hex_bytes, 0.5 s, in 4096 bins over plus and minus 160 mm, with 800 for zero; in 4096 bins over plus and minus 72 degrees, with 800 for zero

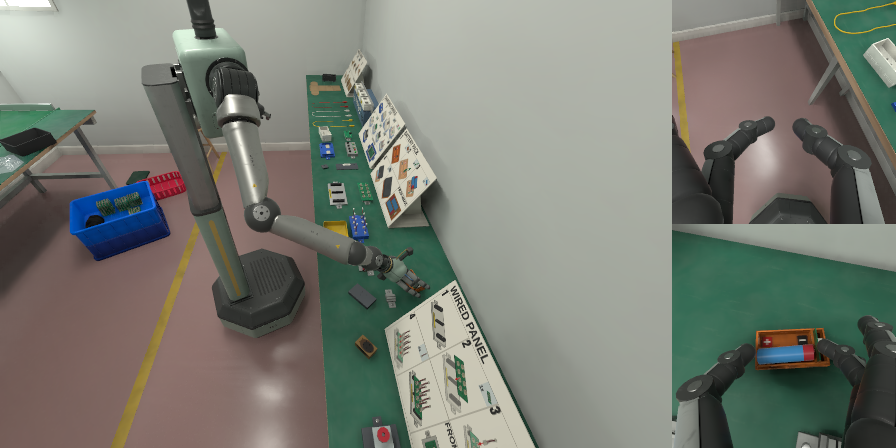R 294 837 604, 71 67 23, 37 -8 -92, 63, tips 0 -39 145, 23 78 145, 0 42 147, -23 77 145. L -389 694 1570, 18 70 69, 96 1 -27, 17, tips 0 18 145, 23 -103 129, 0 -17 147, -23 -103 129. Base. Camera 879, 2 70 72, 100 -3 0

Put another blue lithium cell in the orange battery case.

7E773B81085971F84F5D08007808048009197558008547FF8009217468007FD803800800800DCC800800800800800800800800800800800800800800800
